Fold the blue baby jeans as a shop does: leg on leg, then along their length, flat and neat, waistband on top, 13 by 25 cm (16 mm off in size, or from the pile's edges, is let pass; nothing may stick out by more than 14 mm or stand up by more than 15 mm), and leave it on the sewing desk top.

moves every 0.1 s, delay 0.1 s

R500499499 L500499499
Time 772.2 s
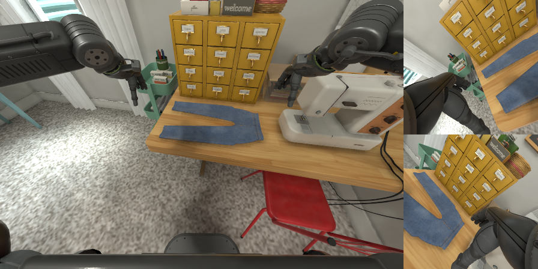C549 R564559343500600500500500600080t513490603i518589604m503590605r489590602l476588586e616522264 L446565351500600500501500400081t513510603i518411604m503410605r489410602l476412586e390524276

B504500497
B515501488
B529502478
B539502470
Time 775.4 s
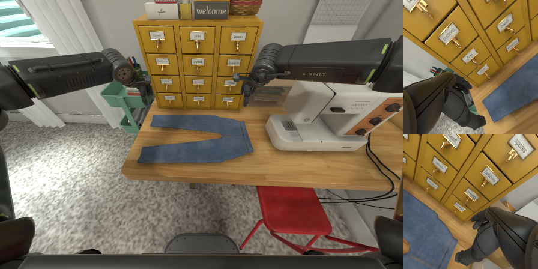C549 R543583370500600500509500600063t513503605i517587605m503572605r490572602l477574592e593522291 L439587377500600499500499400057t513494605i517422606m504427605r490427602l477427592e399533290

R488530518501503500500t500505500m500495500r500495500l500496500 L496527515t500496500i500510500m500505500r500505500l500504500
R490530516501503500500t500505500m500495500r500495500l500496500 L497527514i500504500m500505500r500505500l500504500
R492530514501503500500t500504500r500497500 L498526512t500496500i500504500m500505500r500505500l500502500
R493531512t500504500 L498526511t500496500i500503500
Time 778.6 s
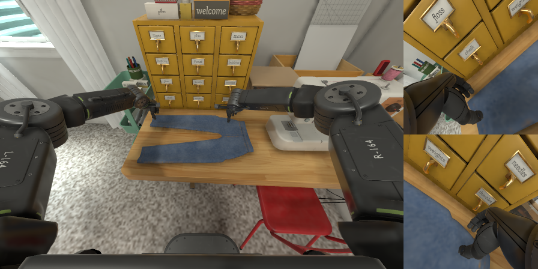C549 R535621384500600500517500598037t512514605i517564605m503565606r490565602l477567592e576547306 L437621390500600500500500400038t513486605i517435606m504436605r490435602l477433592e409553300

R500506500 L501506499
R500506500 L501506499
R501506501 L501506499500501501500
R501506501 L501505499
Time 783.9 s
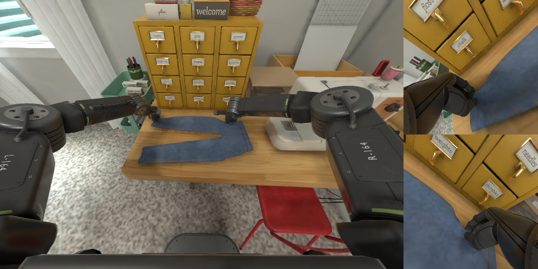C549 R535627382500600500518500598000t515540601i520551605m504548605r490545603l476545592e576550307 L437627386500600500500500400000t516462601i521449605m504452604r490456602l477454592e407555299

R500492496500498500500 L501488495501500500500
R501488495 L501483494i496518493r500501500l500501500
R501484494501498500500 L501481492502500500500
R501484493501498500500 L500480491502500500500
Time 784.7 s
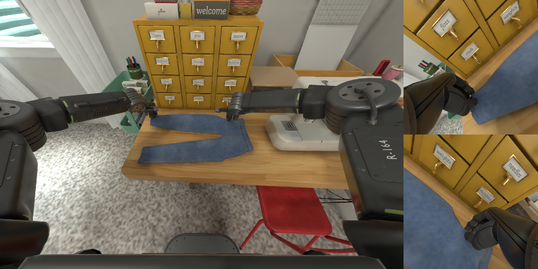C549 R535619378500600502514498599000t516540601i521550605m504548605r490544603l476545592e581544304 L437617382500600505500505400000t516461602i520449606m504453604r490456602l477455592e401549294

R501483484503497500500 L501480481505500499500r500501500l500501500
R501484483502498500500 L501482480505500499500t500479488i492518493
R501486482502497500500 L500484478505500500500
R500487481502497500500 L500485478505500500500i494519492
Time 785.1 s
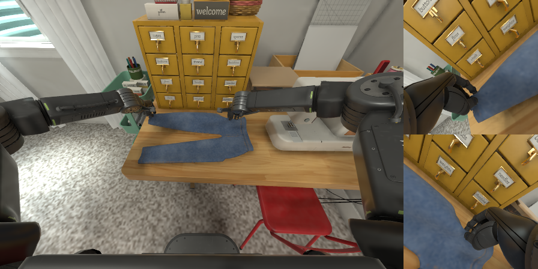C549 R535613373500600505510495599000t516540601i521550605m504548605r490544603l476545592e586540302 L437610376500599512500512401000t516460601i523449606m503455603r490457602l477456592e394546288

R501488481503497499500 L500486476505500500500i499521491m501505498
R501489480503497500500 L500488475505500500500t501480489i499522491r500501500
R501492480503497500500 L500490475505500500500l500501500
R501493480502497500500 L500492476505500500500i494520492m500505498
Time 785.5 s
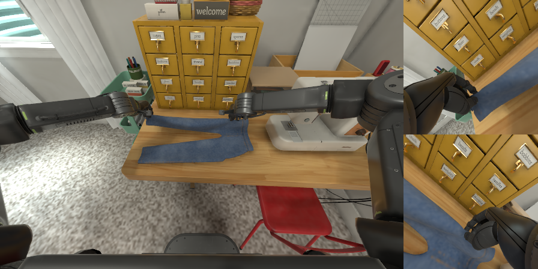C549 R535609367501600509506491599000t516540601i521550605m504548605r490544603l476545592e591537298 L437605368500598518500518402000t517460601i523449606m504456604r490458602l477456592e388546282

R501496481502497500500 L500495478505500500500i501522491
R500498482502498500500 L500498478505500500500t500480488
R501499483502498500500 L500500480504500500500i496523491m500505498r500501500
R501500485502498500500 L500501481504500500500m501505498e493502489
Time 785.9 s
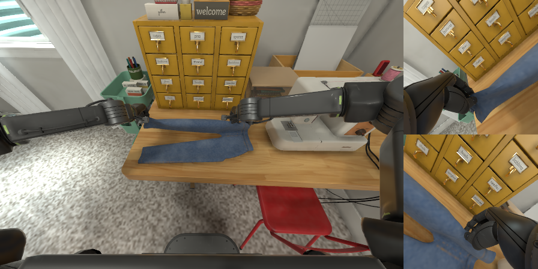C549 R536607361500599512503488599000t516540601i521550605m504547605r490544603l476545592e595536296 L437603360500597525500525403000t516459601i515447607m503456603r490458602l477457592e384548275

R501500486502498500500e505498496 L500501484504500500500
R501500488 L501500486l500501500
R501500492501499500500 L500500490502500500500t499479488
Li498523490
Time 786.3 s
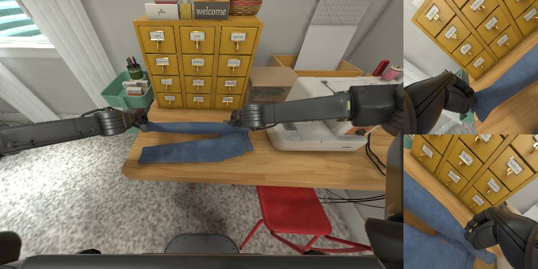C549 R536607356500599515501485599000t516540601i521550605m504547605r490544603l476545592e597536294 L437603355500595530500530405000t518459601i518447607m504457603r490459602l477457592e381548271

Lm500505498
hold
hold
Lr500501500
R500499497 L501499497i496524490
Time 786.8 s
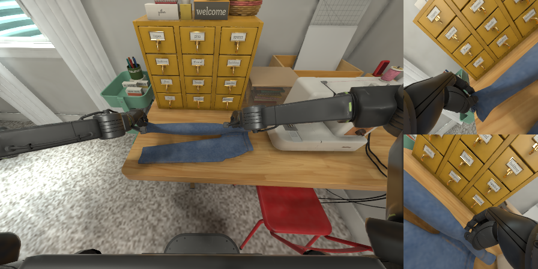C549 R536608355500599515500485599000t516540601i521550605m504547605r490544603l476545592e598536294 L437604353500595531500531405000t519459602i520447607m504459603r490459602l477458592e381549271

R500499494501500500500 L500500493502501500500
R501500491 L500501489504501500500i496524490
R501500489502499500500 L499501486505500500500l500501500
R501501487502500500500 L500502484505500499500
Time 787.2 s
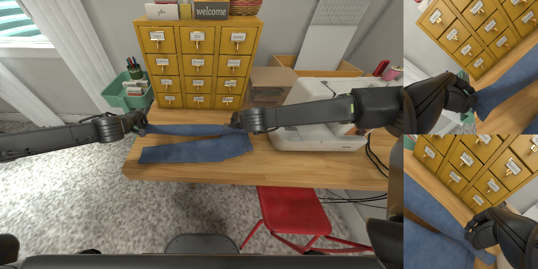C549 R536608353500599516500484599000t516540601i521550605m504547605r490544603l476545592e598536293 L437604351500594533499533406000t519459601i520447607m504460603r490460602l477458592e380550269

R501502486503500499500 L500503482506500499500
R501504485 L500504481507500499500
R501504485503500500500 L500505480508500500500
R501505484503499500500 L500507480508500500500
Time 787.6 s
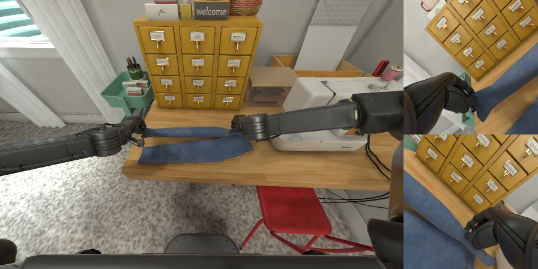C549 R536609349500598519500481598000t516540601i521550605m504547605r490544603l476545592e600537292 L437605345500591541500541409000t518458601i519447607m504460603r490460602l477459592e377553264

R502506484 L500510480508500500500
R501508484502500500500 L500512481508500500500
R501509485502500500500 L500514482508500500500
R501510486502500500500 L500514483508500500500
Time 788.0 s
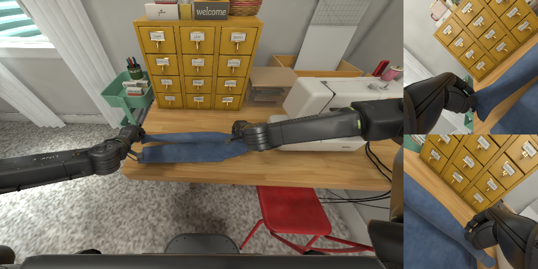C549 R536611344500598522500478598000t516540601i521550605m504547605r490544603l476545592e602540291 L437609339500587550500550413000t518458601i519447607m504460603r490460602l477459592e375556260

R501510487502500500500 L500514484507500499500
R501510488502500500500 L500513486506500500500
R501510490 L500513488506500500500
R500510492501500500500 L500512490505500500500
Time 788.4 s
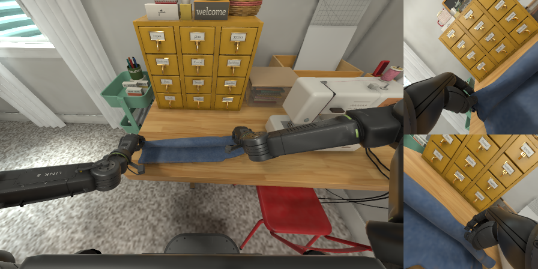C549 R537615339500597525500475597000t516540601i521550605m504547605r490544603l476545592e603543291 L437614334500582557500557418000t518458601i519447607m504459603r490460602l477459592e375560258

R500508493 L500511491505500500500
R501506494 L500509493
R501503496 L500505496502500500500
L500501498
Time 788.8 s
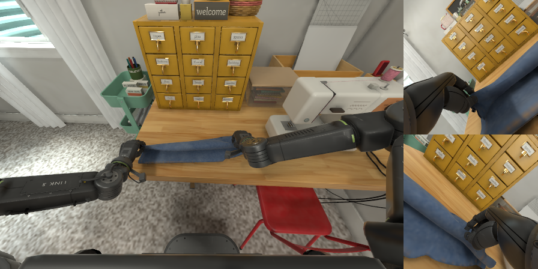C549 R536618337500597525500475597000t516540601i521550605m504547605r490544603l476545592e603545292 L437617332500579561500561421000t518458601i519447607m503459603r490460602l477459592e375562258

hold
hold
L500497500
L500494501501500500500
L500492503502500500500
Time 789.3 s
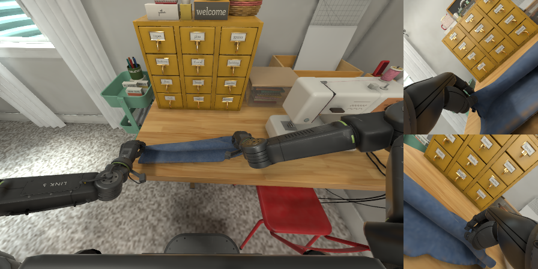C549 R536618337500597525500475597000t516540601i521550605m504547605r490544603l476545592e603546292 L437617332500579561500561421000t518458601i519447607m503459603r490460602l477459592e375563258

L500492505
L501494507502499500500
L501495509502499500500
L501497512503500500500e504499511
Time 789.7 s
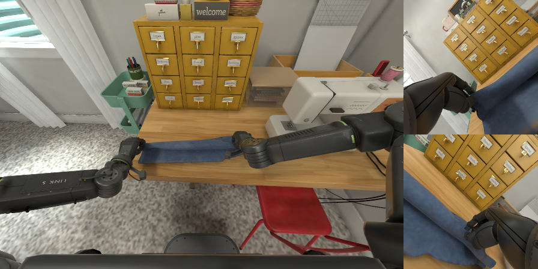C549 R536618337500597525500475597000t516540601i521550605m504547605r490544603l476545592e603546292 L437615334500578563500563422000t518458601i519447607m503459603r490460602l477459592e375562258

L500498513503500500500e504497512
L500500514503500500500e504500511
L500501513e504501510
L500503510502500500500
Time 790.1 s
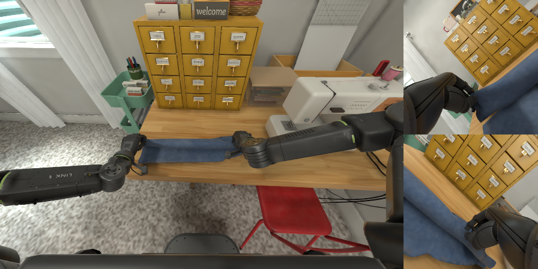C549 R536618337500597525500475597000t516540601i521550605m504547605r490544603l476545592e603545292 L437614339500575566500566425000t518458601i519447607m503459603r490460602l477459592e376562261

L500505506
L500507502
L500507500
L500505499
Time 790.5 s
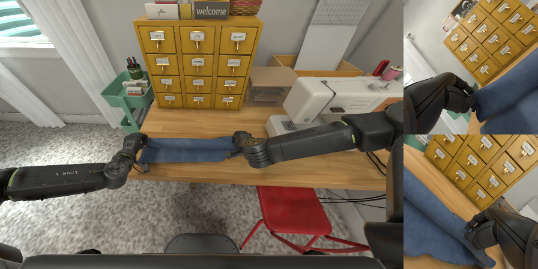C549 R536618337500597525500475597000t516540601i521550605m504547605r490544603l476545592e603545292 L437616341500575567500567425000t518458601i519447607m503459603r490460602l477459592e378563264

hold
hold
hold
R500500499 L500500497
R500501498 L500501494
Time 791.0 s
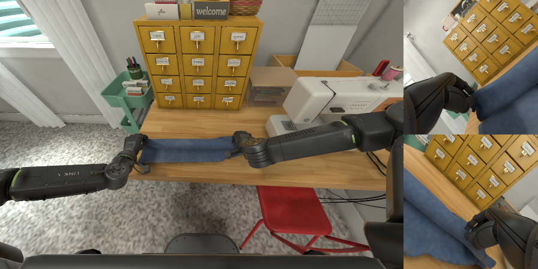C549 R536618337500597525500475597000t516540601i521551605m504547605r490544603l476545592e603545292 L437618341500575567500567425000t518458601i519447607m503459603r490460602l477459592e378563264

R500502497 L500503491
R501503496 L500504490501500501500
R501503495 L500504489500500501500
R501504495 L501504488499500500500
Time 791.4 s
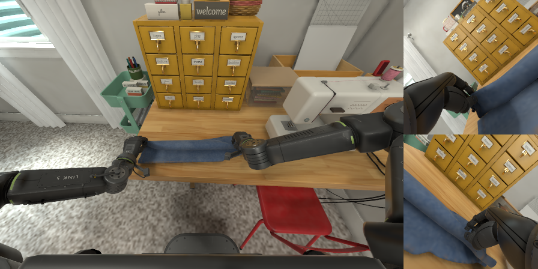C549 R536619336500597525500475597000t516540601i521550605m504547605r490544603l476545592e603546292 L437619339500574567500567426000t518458601i519447607m503459603r490460602l477459592e378564263

R500504496499500500500 L501504487498500500500
R500504496 L500505487498500500500
R500503496498500500500e497498502 L500504488498500500500
R501503496 L500504489497500500500e498503493
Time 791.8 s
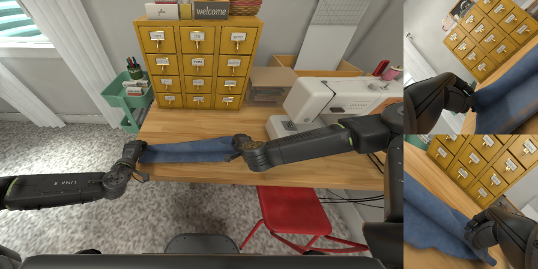C549 R536620335500597524500476597000t516540601i521550605m504547605r490544603l476545592e603547292 L437621334500576565500565424000t518458601i519447607m503459603r490460602l477459592e377564262

R501503497 L500504489
R501503497499501500500 L500504490498500500500
R500503497 L500503491498500500500
R500502498498500500500 L500502493
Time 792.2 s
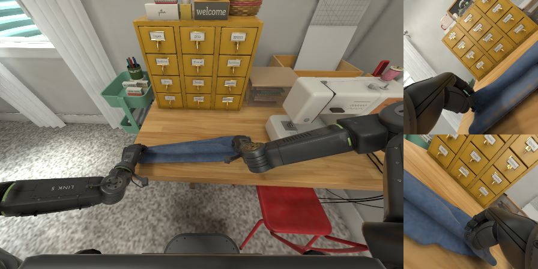C549 R536622334500597523500477597000t516540601i521550605m504547605r490544603l476545592e602547293 L437622331500578563500563422000t518458601i519447607m503459603r490460602l477459592e376565259

L500502495
R501500499
hold
hold
hold
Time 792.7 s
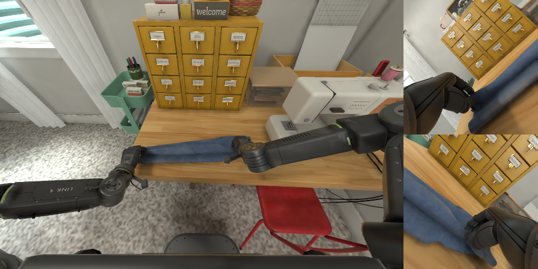C549 R536622334500598521500479598000t516540601i521550605m504547605r490544603l476545592e602547293 L437623329500578562500562422000t518458601i519447607m503459603r490460602l477459592e376566258

R500496501501500500500 L500495501
R501492503 L500491504
R501489506 L500488506
R501488507 L501486508
R500486510501500501500 L501484510499500500500
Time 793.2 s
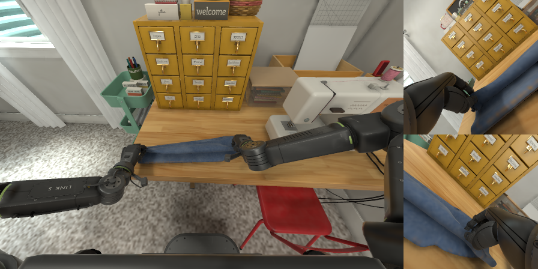C549 R536620335500598522500478598000t516540601i521550605m504547605r490544603l476545592e602546292 L437621331500579562500562421000t518458601i519447607m503459603r490460602l477459592e376565258

R500485511 L500483512
R500485513 L500482513
R501485514501500500500 L500482514499500500500
R501485516502500500500 L500481515
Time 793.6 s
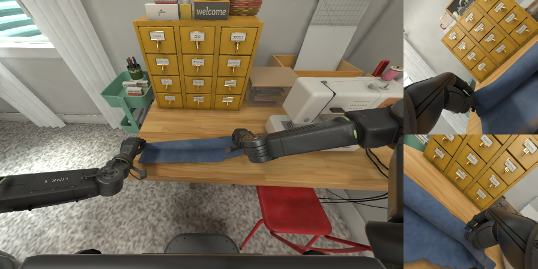C549 R536616339499598522500478598000t516540601i521550605m504547605r490544603l476545592e602543292 L437616335500579561500561421000t518458601i519447607m503459603r490460602l477459592e375563258

R500486516 L500481516498500500500
R500487517502500500500 L501482516
R500488518 L501484516498500500500
R500490517 L501486516498500500500
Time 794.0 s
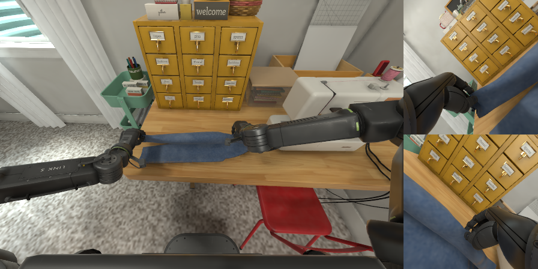C549 R536611345500597524500476597000t516540601i521550605m504547605r490544603l476545592e602540292 L437609341500581559500559419000t518458601i519447607m503459603r490460602l477459592e376560260

R500492517501500500500 L500488516498500500500
R501493516502500500500 L500490516498500500500
R501494515 L500491515e504492511
R501495513 L500492514499500500500e504493510
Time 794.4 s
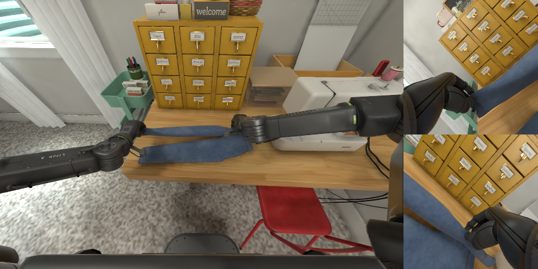C549 R536608352500597525500475597000t516540601i521550605m504547605r490544603l476545592e600539292 L437605347500582557500557418000t518458601i519447607m503459603r490460602l477459592e377559262

R501496511501500500500 L501494511499500500500
L500496506
hold
hold
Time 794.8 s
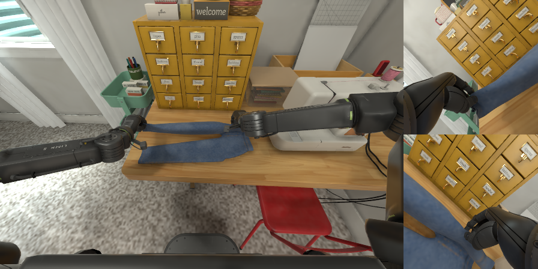C549 R536607356500597526500474597000t516540601i521550605m504547605r490544603l476545592e599539293 L437603351500583556500556417000t518458601i519447607m503459603r490460602l477459592e378557265

R500499499
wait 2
R500501497 L500501497501500500500
R500501495 L500502495502500500500
R501502493 L500504492503500500500
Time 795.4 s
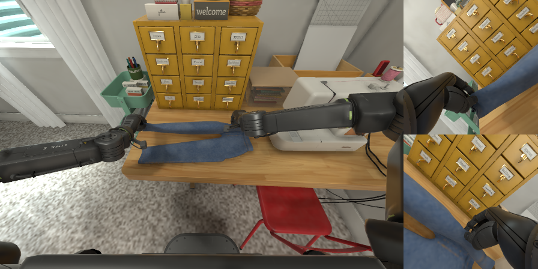C549 R536607356500597526500474597000t516540601i521550605m504547605r490544603l476545592e599539293 L437603351500583556500556417000t518458601i519447607m503459603r490460602l477459592e378557265

R501502492 L501505491503500500500
R501503491 L500507490504500500500
R500504490e500501500 L500508490504499500500
R500505490e500500500 L500509490504499501500
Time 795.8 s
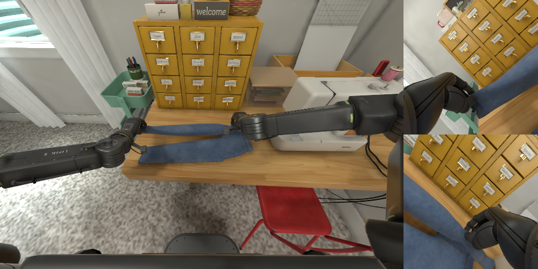C549 R536608354500597526500474597000t516540601i521550605m504547605r490544603l476545592e600539293 L437605349500581559500559419000t518458601i519447607m503459603r490460602l477459592e377558264

R500505490 L500510490504500501500
R500506489 L500511490504500500500
R501507489 L500513490504500500500
R501508489 L501514491504500500500
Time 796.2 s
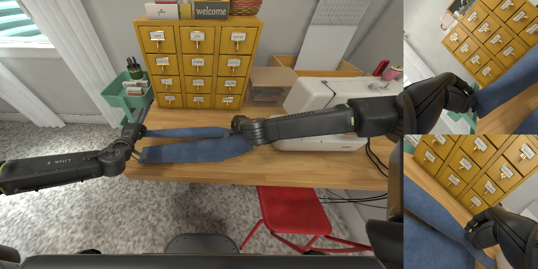C549 R536610350500596526500474596000t516540601i521550605m504547605r490544603l476545592e600540293 L437609345499578563500563422000t518458601i519447607m503459603r490460602l477459592e377561263

R501508489 L501516493
R501509490 L500517493502500500500
R501509490 L500516493502500500500
R501509490 L500514490
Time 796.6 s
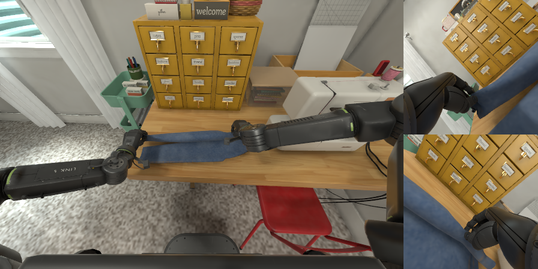C549 R536613347500596526500474596000t516540601i521550605m504547605r490544603l476545592e601542293 L437614343499575566500566425000t518458601i519447607m503459603r490460602l477459592e377564263

R501509490 L500511488500500500500
R501508491 L500508486
R500508491 L500507485499500500500
R500508491 L500506486499500500500e499499498
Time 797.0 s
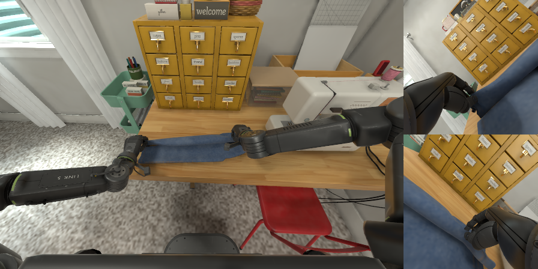C549 R536616344500596526500474596000t516540601i521550605m504547605r490544603l476545592e601544293 L437619339499575566500566425000t518458601i519447607m503459603r490460602l477459592e377566262

R500508492 L500506486
R501507493 L500505488498500500500
R501507494 L500504489
R501506494 L500504490
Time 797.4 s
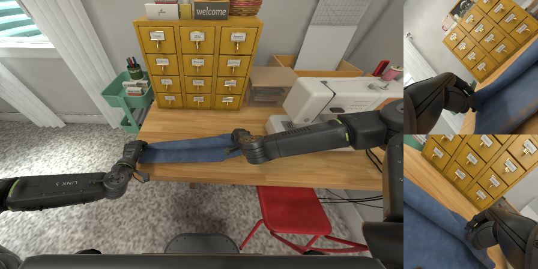C549 R536619341500597526500474597000t516540601i521550605m504547605r490544603l476545592e601546293 L437621335500576565500565424000t518458601i519447607m503459603r490460602l477459592e377566261

R500505495 L500503491
L500502494
hold
hold
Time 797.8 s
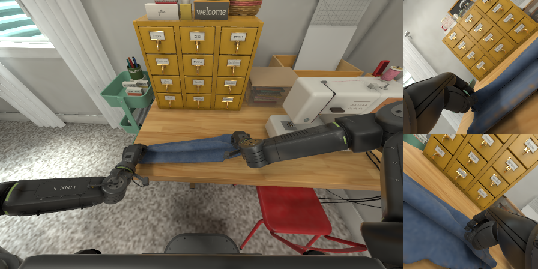C549 R536621340500597526500474597000t516540601i521550605m504547605r490544603l476545592e601548293 L437623332499576564500564424000t518458601i519447607m503459603r490460602l477459592e377566260

hold
R501499499499500500500t500517491i496484494m500494497 L501499498t498482490i498523491m500502499r500499500l500499500
Rt499506498i497491497m500498499r500503500l500504500 L501498498t497493497i498516494m500498500r499496500l499496500
Rt498490502i498501499m500505500r500506499l500509500 Lt496510502i500505497m500491502r500491500l499489501
R501499498499500500500t498488503i499500499m500504500r500506500l500506500 L500498498t495511503i502505498m500493502r500494500l500494500
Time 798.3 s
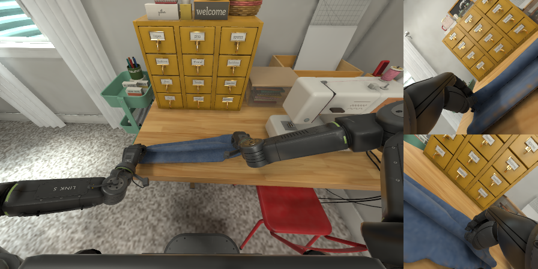C549 R536621340500597525500475597000t515539602i519551606m504548605r490545602l476547592e601547293 L437623331500576564500564424000t518458601i516446607m503459603r490458602l476457592e377566260

Rt498481503i499507500m500509501r500511500l500509500 L500498498t494519503i501500498m500487502r500493500l501491500
R500498498499500500500t498490502i499504501m500503501r500505500l501504500 L500497498499500499500t495513502i501501499m500492502r500495500l501496499
R500497498499500500500t499491500i499507500m500506500r500508500l500508500 L500497497t497513501i501494500m500490501r500492500l501493500
R500495497498500500500t500497500i500504500l500505500 L500495496498500500500t500505500m500496500r500493500l500494500
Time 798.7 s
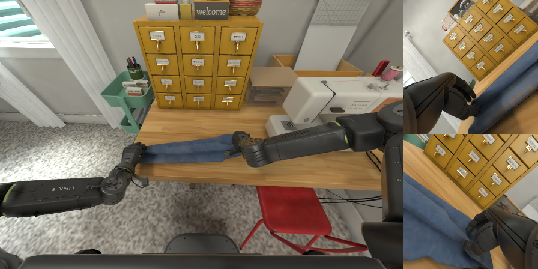C549 R536621339500597524500476597019t512523605i518555606m504555605r490554602l477556592e602547293 L437622331500577564500564423016t512476605i518449605m503446606r490449602l477447592e376566259

R500493496497500500500i500503500l500504500 L500493494496500500500t501501500l500495500
R500490495497500500500 L500490493493500500500
R499487495496500500500 L501488493490500500500r500499500
R499484495496500500500 L501485493488500500500
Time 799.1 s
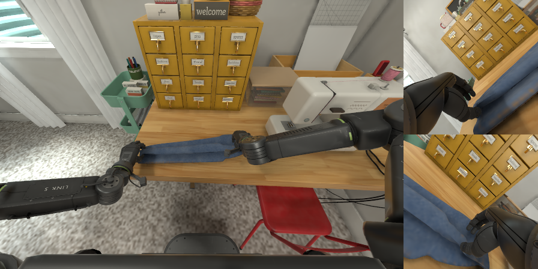C549 R536619338500598521500479598025t512520605i517559605m504558605r490559602l477561592e602545292 L437620329500581559500559419023t512479605i518444605m503443605r490443602l477442592e375564257

R498482496495500500500 L502483495486500500500
R498481498494500500500 L503481497486500500500
R498482500494500500500e497482498 L503481499487500501500
R498484501495500500500 L504483500489501500500
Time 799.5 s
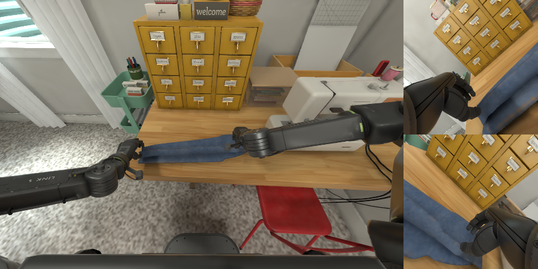C549 R536612337500599514500486599025t512520605i517559605m504558605r490559602l477561592e603541291 L437614327500589545501545411022t512478605i518444605m503443605r490443602l477441592e374560254

R498489500497500500500 L503488500493501500500
hold
hold
hold
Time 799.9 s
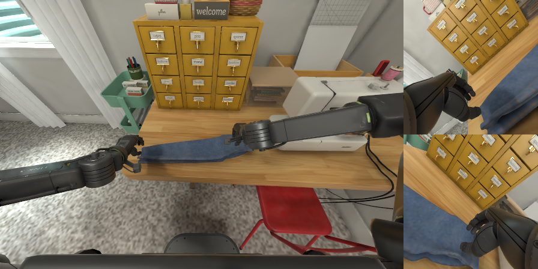C549 R535609337500599511500489599025t512520605i517559605m504558605r490559602l477561592e602536291 L438611327500593537500537407022t512478605i518444605m503443605r490443602l477441592e374558254

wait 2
R502502501499500500500t500502500i500499500r500497500l500497500 L499501502497500500500t500498499i500501500m500501500r500503500l500503500
R503504504498499500500t501507499i500497499m500499500r500495500l500495500 L499503505495500500500t501492498i500502499r500505500l500505500
R505506506497498500500t500503500i500497500r500498500l500498500 L499504508492500501500t500497500i500501500m500502500r500501500l500502500
R505508507497497500500t500505500i500495500m500496500r500496500l500495500 L499506509491500501500t500497500i500504500m500505500r500504500l500504500
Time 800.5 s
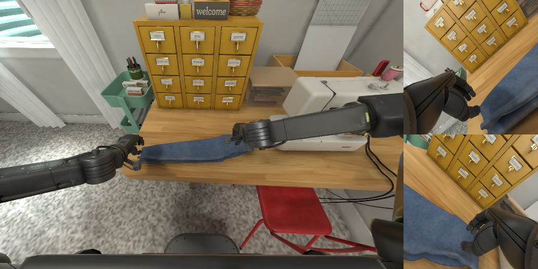C549 R535610338500600509500491600021t513524604i517557605m504558605r490556602l477557592e602536291 L438611328500594534500534406017t513474604i518445605m503444605r490446602l477445592e374557255

R505510507497497500500m500496500r500497500 L498507509489500500500t500498501i500502501m500505500l500503500
R505511507497497500500t500504500i500495500m500496500r500495500l500495500e501509501 L498508508488499500500t500497500i500504500m500505500
R505512506496497500500i500496500m500496500e501508501 L498509507487499500500i500501500m500501500
R505513505496497500500m500496500e501509501 L499510506487500500500t500491497i499505498m500503499r500501500e506494516
